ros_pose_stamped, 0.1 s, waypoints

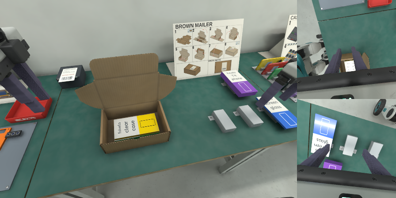R 424 -534 131, 0 1 -100, -18 98 1, 112. L 420 246 248, -1 0 -100, 100 7 -1, 35. Base. Camera 148 -11 518, 67 -9 -74, -13 -99 0
right_pose: {position: {x: 0.4244, y: -0.5340, z: 0.1311}, orientation: {x: 0.088, y: -0.996, z: -0.003, w: 0.001}}
right_gripper: {position: 0.1116}
left_pose: {position: {x: 0.4201, y: 0.2465, z: 0.2478}, orientation: {x: -0.683, y: -0.731, z: 0.003, w: 0.001}}
left_gripper: {position: 0.0345}
base: {forward: 0.0000, left: 0.0000, turn_left: 0.000}

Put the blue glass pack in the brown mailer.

right_pose: {position: {x: 0.4280, y: -0.5943, z: 0.1210}, orientation: {x: 0.022, y: -1.000, z: 0.002, w: 0.000}}
left_pose: {position: {x: 0.4211, y: 0.2468, z: 0.2478}, orientation: {x: -0.685, y: -0.729, z: -0.001, w: -0.001}}
